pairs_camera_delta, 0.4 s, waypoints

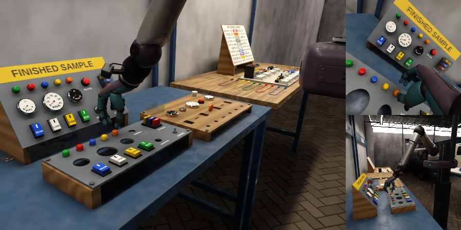R -173 21 770, -3 94 33, -82 -22 54, 25, tips 15 27 125, 24 67 125, 6 67 125, -10 41 64, -21 39 59. Base. Camera 335, 4 -94 -33

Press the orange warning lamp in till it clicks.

position x=-7 y=+6 z=+9 rotation rx=+0.4 ry=+0.0 rz=+0.1 grip=-1 thumb thumb_x=+0 thumb_y=+0 thumb_z=+0 index index_x=+0 index_y=+0 index_z=+0 middle middle_x=+0 middle_y=+0 middle_z=+0 ring ring_x=+0 ring_y=+0 ring_z=+2 little little_x=+0 little_y=+0 little_z=+1 | base forward=+0 left=+0 turn_left=+0.0
